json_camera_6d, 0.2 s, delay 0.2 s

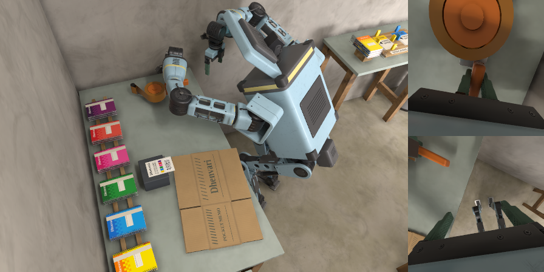R 51 -358 1568, -3 61 79, 56 -65 52, 110. L -183 -270 1658, -20 64 75, -31 -76 57, 22. Base. Camera 1211, 3 -61 -79
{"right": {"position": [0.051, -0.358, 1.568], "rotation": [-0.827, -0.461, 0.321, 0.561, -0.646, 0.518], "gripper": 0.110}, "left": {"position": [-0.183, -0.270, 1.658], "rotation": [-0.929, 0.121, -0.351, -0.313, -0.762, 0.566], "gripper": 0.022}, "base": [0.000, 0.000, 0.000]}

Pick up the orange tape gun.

{"right": {"position": [0.051, -0.358, 1.568], "rotation": [-0.827, -0.460, 0.321, 0.561, -0.647, 0.517], "gripper": 0.110}, "left": {"position": [-0.169, -0.227, 1.610], "rotation": [-0.975, -0.166, -0.145, 0.043, -0.788, 0.614], "gripper": 0.000}, "base": [0.000, 0.000, 0.000]}
